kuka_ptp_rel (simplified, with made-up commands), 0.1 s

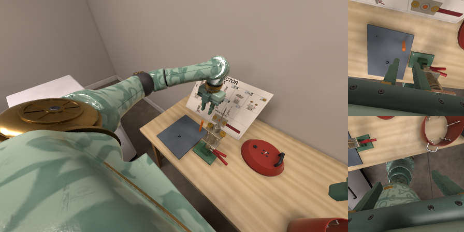R joints 145 42 -105 129 161 -101 111, 306 -149 430, 0 0 -100, 0 -100 0, 110. L joints 72 39 -62 89 117 -126 -94, 521 231 208, -2 -3 -100, -4 -100 3, 30. Torso joints 348. Base. Camera 118 56 622, 47 47 -75, 71 -70 0

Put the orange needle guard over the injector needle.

L: PTP_REL {A1 -2.14, A2 -0.65, A3 0.48, A4 -1.23, A5 -3.15, A6 2.15, A7 -2.30}
